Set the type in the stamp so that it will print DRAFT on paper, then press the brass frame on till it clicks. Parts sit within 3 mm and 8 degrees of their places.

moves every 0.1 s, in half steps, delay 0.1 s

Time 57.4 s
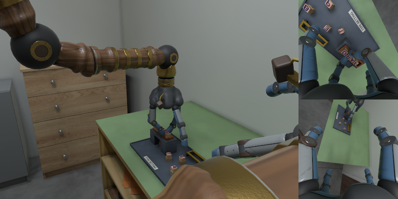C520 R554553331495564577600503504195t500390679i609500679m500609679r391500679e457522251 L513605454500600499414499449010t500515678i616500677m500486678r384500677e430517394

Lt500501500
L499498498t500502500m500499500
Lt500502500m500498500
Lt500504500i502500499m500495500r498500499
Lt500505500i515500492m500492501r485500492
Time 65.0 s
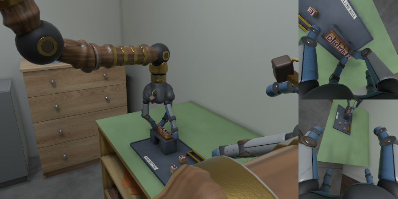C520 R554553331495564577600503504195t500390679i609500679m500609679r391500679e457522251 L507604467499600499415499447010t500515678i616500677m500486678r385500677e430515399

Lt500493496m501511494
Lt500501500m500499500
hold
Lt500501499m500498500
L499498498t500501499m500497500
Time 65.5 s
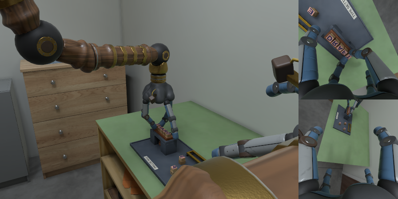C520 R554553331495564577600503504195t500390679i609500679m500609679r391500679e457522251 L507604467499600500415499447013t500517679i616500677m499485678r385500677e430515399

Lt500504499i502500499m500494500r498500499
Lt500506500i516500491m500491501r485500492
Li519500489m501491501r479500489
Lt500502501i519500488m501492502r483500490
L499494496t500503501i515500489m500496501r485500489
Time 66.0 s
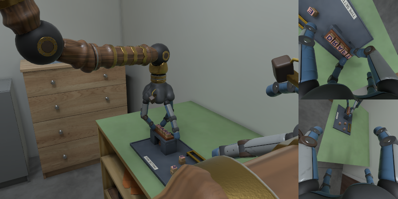C520 R554553331495564577600503504195t500390679i609500679m500609679r391500679e457522251 L507605467499600499415499447027t500523678i628500671m500477678r372500671e430515399

L499482496t500507500i512500491m500494500r489500491
L504468492m500496500
L518456480i504500497r495500496
L532454466i501500499
L546470452500502500500
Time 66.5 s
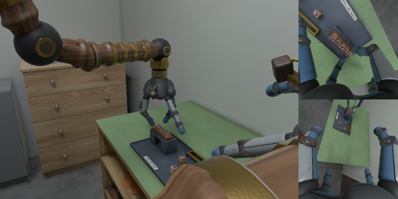C520 R554553331495564577600503504195t500390679i609500679m500609679r391500679e457522251 L508599465499600500415499447041t500530678i645500658m500470679r355500659e430515398

L556488442
L559498439502502499500i502500498
L559502439i503500497
L557514438499504498500
L557528438
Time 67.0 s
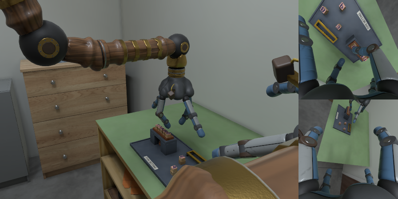C520 R555553331495564577600503504195t500390679i609500679m500609679r391500679e457522251 L524595450499600501414500448041t500531678i643500660m500470679r354500658e435515395

L557542438i504500496
L557548440500502497500
L548550448
L536546462500502497500
L519536476
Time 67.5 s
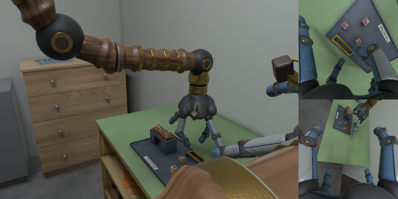C520 R554553331495564577600503504195t500390679i609500679m500609679r391500679e457522251 L540607434499600500413500450041t500531678i643500660m500470679r354500658e446511395

L505520491
L499508496
hold
hold
hold
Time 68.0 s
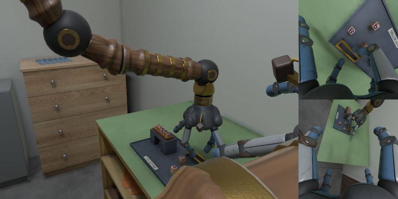C520 R554553331495564577600503504195t500390679i609500679m500609679r391500679e457522251 L543613431500600500413500451041t500531678i643500660m500470679r354500658e450510395

hold
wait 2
L497506500
L499514498
L499520498
L497522500
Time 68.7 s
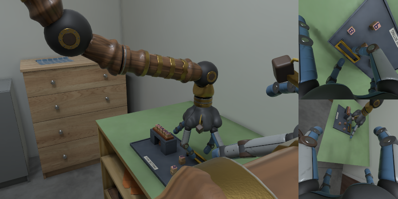C520 R554553331495564577600503504195t500390679i609500679m500609679r391500679e457522251 L543615431500600500413500451041t500531678i643500660m500470679r354500658e451509395

L496518498
L496508495
L492500494
L488498492t500498501i503500498m500503500
L491502495t500496501m500506500
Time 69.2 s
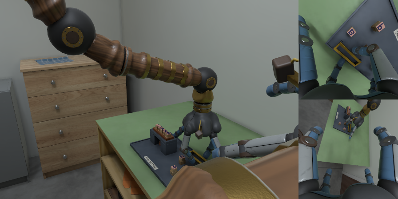C520 R554553331495564577600503504195t500390679i609500679m500609679r391500679e457522251 L542619431500600500413500451041t500531678i643500660m500470679r354500658e452509395

L496506498t500495500m500501499
L499504498t500494499
L499502498t500494500m500498500
Lt500495500
Lt500495497i498500502m500508497r502500502
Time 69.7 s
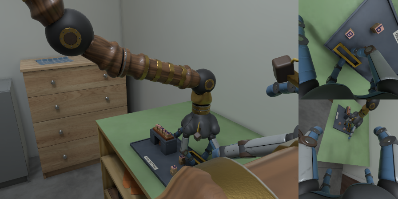C520 R554553331495564577600503504195t500390679i609500679m500609679r391500679e457522251 L541621430500600500413500451032t500524679i646500658m500473678r354500658e451509395

Lt500488492i493500506m500519490r506500505
Lt500483489i492500506m500528484r507500506
Li492500506r508500506
Lt500483490i492500506r508500506
Li492500505r508500506
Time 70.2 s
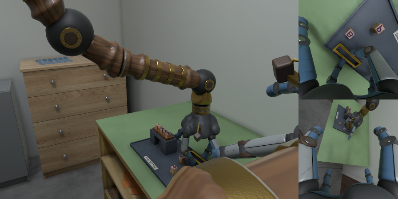C520 R555553331495564577600503504195t500390679i609500679m500609679r391500679e457522251 L541621430500600500413500451028t500522678i638500664m500475677r361500663e451509395

Li492500505r508500505
L496496498i492500505r508500505
L497482500i492500505r508500505
L497466500i492500505r508500505
L493450504i491500504r507500504
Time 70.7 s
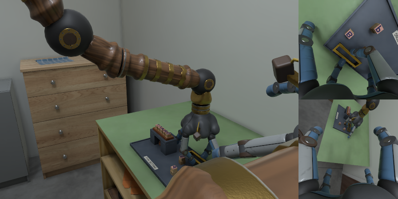C520 R554553331495564577600503504195t500390679i609500679m500609679r391500679e457522251 L541620430501600500413501451028t500522678i626500672m500475677r373500672e450510394

L483440511501502502500i492500504
L468436524e468510505
L452440539500502500500r502500501
L441446551
L436456555498502501500
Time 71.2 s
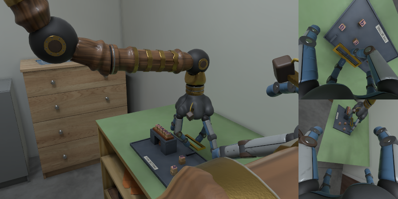C520 R554553331495564577600503504195t500390679i609500679m500609679r391500679e457522251 L535604436501600501412501452028t500522678i616500677m500475677r380500676e440514393

L437476556
L436498555500502503500
L438508553
L442510550501502502500
L457508535
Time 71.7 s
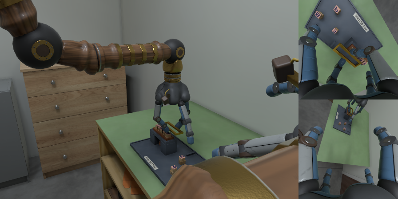C520 R554553331495564577600503504195t500390679i609500679m500609679r391500679e457522251 L517600452500600500411500454028t500522678i616500677m500475677r381500676e431516393

L472504520
L486500509
hold
hold
hold
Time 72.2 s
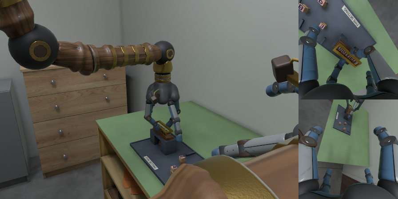C520 R554553331495564577600503504195t500390679i609500679m500609679r391500679e457522251 L511601458500600500411500454028t500522678i616500677m500475677r381500676e429517393

hold
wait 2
L499500498
L500504497503496500500
L500504497503494500500
L497506497
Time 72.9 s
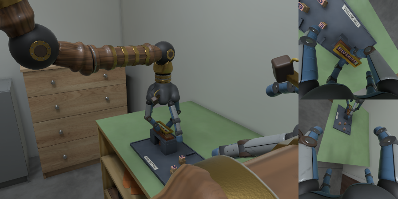C520 R554553331495564577600503504195t500390679i609500679m500609679r391500679e457522251 L511602458500600501412500453028t500522678i616500677m500475677r381500676e429517393

L499506498
L499508498
L499508498
L499506498
L500506497
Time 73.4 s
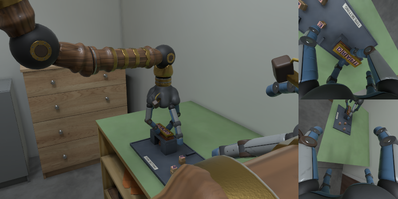C520 R554553331495564577600503504195t500390679i609500679m500609679r391500679e457522251 L511605458500600501412500452028t500522678i616500677m500475677r381500676e430517394

hold
L497498497
hold
hold
L499500498t500488493m500519490r501500500
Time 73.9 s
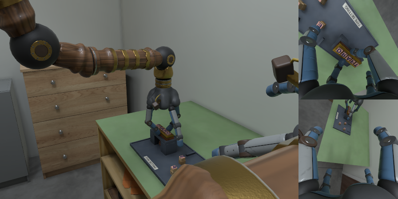C520 R554553331495564577600503504195t500390679i609500679m500609679r391500679e457522251 L511606458500600501412500452028t500522678i616500677m500475677r381500676e430517394

Lt500497498m500506497
Lt500501500m500499500r499500500
Lt500501500r499500500
L499498498t500501500m500498500
Lt500502500m500498500
L499496498m500498500
hold
Lt500504500i511500494r490500494
L497496497i517500491m500500501r485500491
Lt500504501i520500488m500499501r484500490
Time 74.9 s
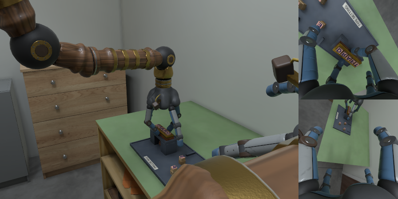C520 R554553331495564577600503504195t500390679i609500679m500609679r391500679e457522251 L511606458500600501412500452036t500527678i618500676m500471677r379500675e430517394

Li516500489r485500490
L499496498t500498501i515500488m500501501r487500489
L499484498t500492500m500507501r491500492
L499472498t500495500i506500495m500510500
L498472501500504500500t500494500m500506500
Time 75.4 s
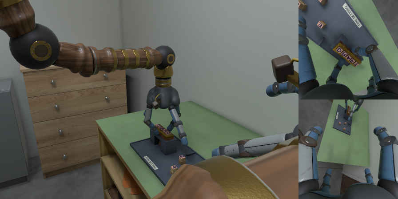C520 R554553331495564577600503504195t500390679i609500679m500609679r391500679e457522251 L511605458500600501412500452036t500527679i644500659m500471679r359500662e430517393

L500478503497506500500t500498500m500502499
L498486501t500493497i498500502m500508496r497500497
Lt500498500i500500501m500502500r495500496
Lt500495498i498500502m500508497r497500497
Lt500491495i493500506m500513493r500500499
